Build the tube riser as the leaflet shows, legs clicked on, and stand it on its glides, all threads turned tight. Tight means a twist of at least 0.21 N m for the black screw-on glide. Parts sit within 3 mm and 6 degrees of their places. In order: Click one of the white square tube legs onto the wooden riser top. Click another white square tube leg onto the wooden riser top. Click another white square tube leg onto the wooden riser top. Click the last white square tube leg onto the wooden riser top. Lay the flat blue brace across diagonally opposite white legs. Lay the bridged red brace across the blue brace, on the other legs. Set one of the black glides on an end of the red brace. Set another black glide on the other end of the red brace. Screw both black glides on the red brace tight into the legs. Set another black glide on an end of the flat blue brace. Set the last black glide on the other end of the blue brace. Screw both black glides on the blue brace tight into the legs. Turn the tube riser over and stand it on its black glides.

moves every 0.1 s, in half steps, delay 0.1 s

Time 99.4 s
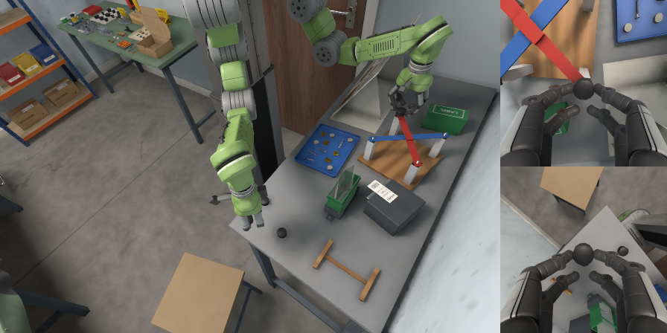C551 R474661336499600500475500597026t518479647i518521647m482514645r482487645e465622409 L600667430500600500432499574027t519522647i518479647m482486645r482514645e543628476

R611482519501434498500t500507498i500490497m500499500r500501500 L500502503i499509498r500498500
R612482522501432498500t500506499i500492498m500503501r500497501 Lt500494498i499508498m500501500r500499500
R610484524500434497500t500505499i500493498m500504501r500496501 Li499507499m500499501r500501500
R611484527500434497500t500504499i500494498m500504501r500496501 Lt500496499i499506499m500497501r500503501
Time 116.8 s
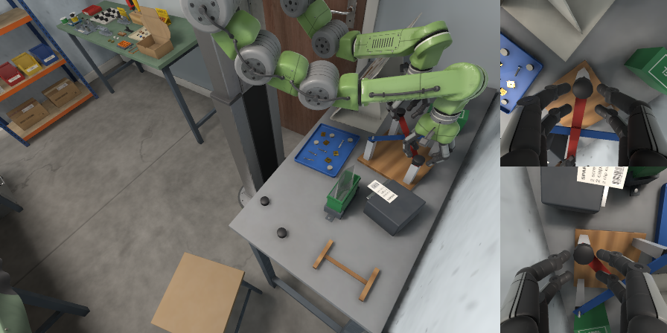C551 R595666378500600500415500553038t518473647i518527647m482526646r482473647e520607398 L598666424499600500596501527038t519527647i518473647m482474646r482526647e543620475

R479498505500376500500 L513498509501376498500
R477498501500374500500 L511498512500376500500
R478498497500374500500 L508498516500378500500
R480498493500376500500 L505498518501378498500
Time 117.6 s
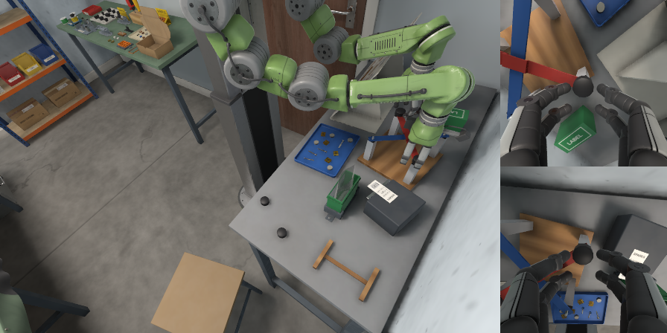C551 R588666376500600500454500411038t518473647i518527647m482526646r482473647e514607399 L601666429500600500466500594038t519527647i518473647m482474646r482526647e544625476

R495498482500376500500 L485498514501378498500
R498498486500398500500 L488498511500400500500
R499498492500442500500 L491498506500444500500
hold
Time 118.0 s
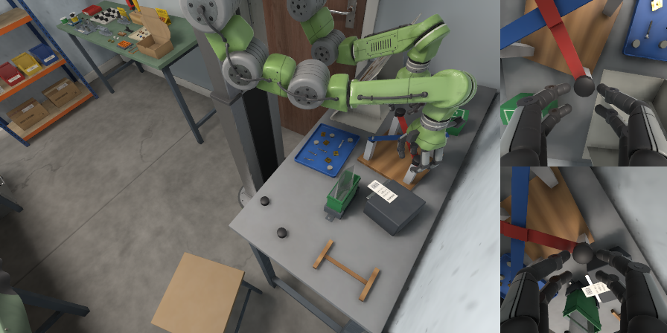C551 R588666373500600500529500404038t518473647i518527647m482526646r482473647e514604397 L599666432500600500411500545038t519527647i518473647m482474646r482526647e542628477

hold
hold
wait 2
L497498498
hold
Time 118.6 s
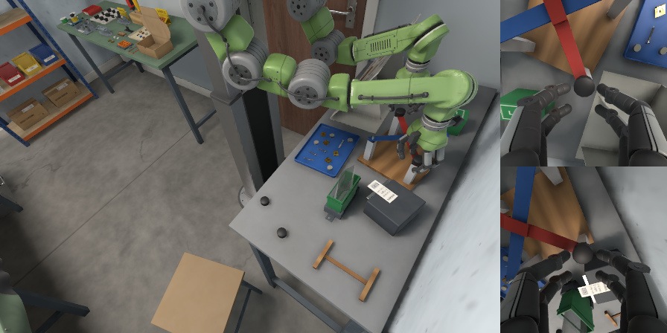C551 R588666373500600500532500405038t518473647i518527647m482526646r482473647e514604397 L598666432500600500410500543038t519527647i518473647m482474646r482526647e542628478

L496498499
hold
L497498500
R497500500t500503500i500496500m500499501r500503500 Lt500497500i500503500m500501501r500497500
R497504500t500506500i500494500m500496501r500505500 L497502500t500494500i500506500m500504501r500495500
R499506502i500494500r500505500 L496506502t500494500m500505500r500495500
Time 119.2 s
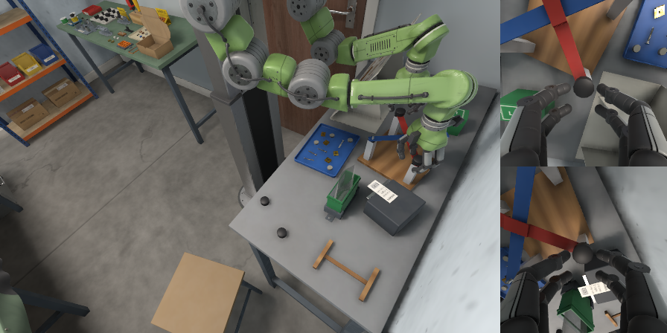C551 R588666373500600500532500405035t518475647i518526647m482526647r482474647e514604397 L598666432500600500410500543035t519525647i518474647m482474647r482525647e541628478

R499504502t500505500i500495500m500494500r500505500 L496506502t500495500i500506500m500506500r500495500
Rt500506498i500491497m500491497r500508497 Lt500490496i500514495m500514495r500487495
Rt500520492i500471487m500473488r500527488 Lt500479490i500531485m500529486r500471486
R497500500498506499500t500530484i500458475m500462477r500538477 L498500499500504500500t500475487i500538480m500533482r500467482
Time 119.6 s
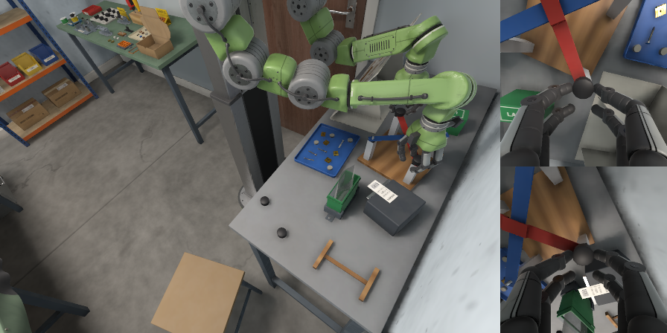C551 R588667373500600500532500405027t518478647i518522647m482518646r482482645e514604397 L598667432500600500410500543026t519520646i518478647m482485645r482515645e541629478

R498498506498544499500t500526488i500464481m500474486r500526486 L503498495500544500500t500480492i500531486m500517492r500483492
R498498513500590500500t500523490i500468485m500486494r500513494 L509498491500590500500t500484493i500526489m500507497r500493497
R499498519500618500500t500519493i500472489m500491498r500509498 L509498487500616500500t500486495i500523491m500504499r500496499
R502498518500624500500t501517494i500475491m500494499r500506499 L506498485500622500500t500488496i500520493m500502500r500498500
